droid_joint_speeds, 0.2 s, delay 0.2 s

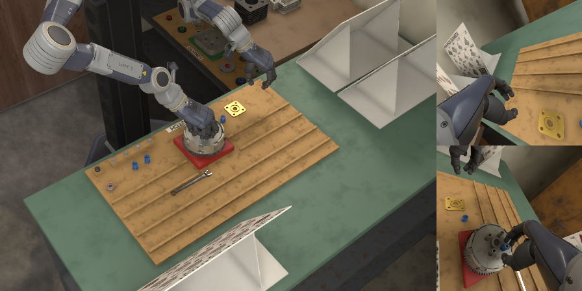R joints 32 91 -129 101 33 -23 67, 460 -54 104, 3 3 -100, 71 70 5, 23, tips 15 28 124, 24 66 125, 6 66 125, -10 40 66, -21 39 59. L joints -24 -5 10 118 -28 -89 49, 396 218 102, 0 0 -100, -77 -64 0, 25, tips 15 -27 124, 24 -67 125, 6 -66 125, -10 -40 67, -22 -39 60. Torso joints 632. Base. Camera 1306 -699 1303, -49 42 -76, 61 79 3

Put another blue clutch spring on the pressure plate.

[0.24, 0.27, 0.11, 0.36, 0.02, -0.25, 0.30, 0.75, 0.000, 0.000, 0.000, 0.000, 0.000, 0.000, 0.000, 0.000, 0.000, 0.000, 0.000, 0.000, 0.000, 0.000, 0.000, -0.31, 0.13, -0.35, -0.26, -0.28, -0.20, 0.58, 0.74, 0.000, 0.000, 0.000, 0.000, 0.000, 0.000, 0.000, 0.000, 0.000, 0.000, 0.000, 0.000, 0.000, 0.000, 0.000, 0.016, 0.000, 0.000, 0.00]
